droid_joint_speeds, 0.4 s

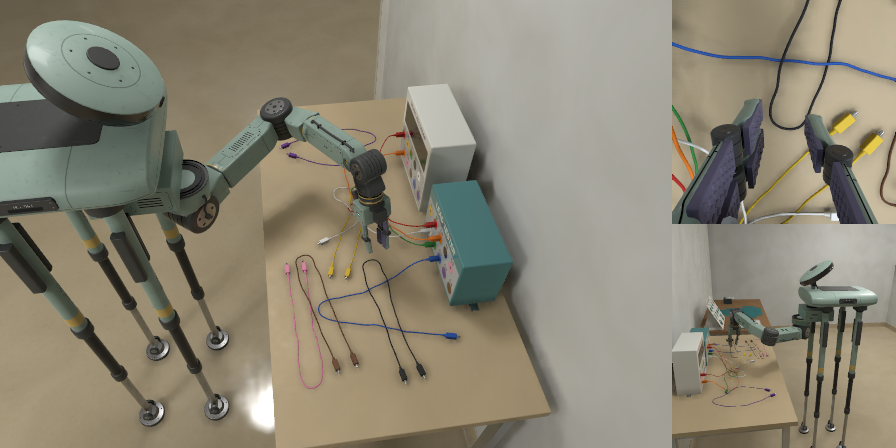R joints -50 99 77 110 -104 -85 6, 702 -102 111, 10 -22 -97, -93 -38 -1, 34. Torso joints 602. Base. Camera 477 -896 1175, 9 63 -77, 99 -14 0

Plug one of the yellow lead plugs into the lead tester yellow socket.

[-0.04, -0.24, 0.02, 0.20, -0.09, -0.18, 1.28, 0.72, 0.000, 0.000, 0.000, 0.000]
